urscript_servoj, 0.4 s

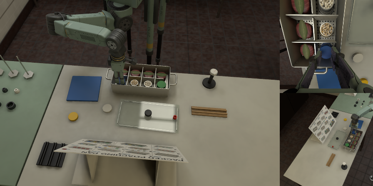R joints 39 106 -69 121 -66 99 -20, 567 158 80, 0 0 -100, 96 29 0, 28. Torso joints 609. Base. Camera 1162 516 933, -53 -22 -82, -39 92 0
servoj([0.6872, 1.8474, -1.2109, 2.1111, -1.1454, 1.7252, -0.3567])
rq_move(196)
set_torso([0.609])
set_base([0.000, 0.000, 0.0000])

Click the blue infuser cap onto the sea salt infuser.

servoj([0.6878, 1.8372, -1.2272, 2.1221, -1.1609, 1.7141, -0.3539])
set_base([0.000, 0.000, 0.0001])
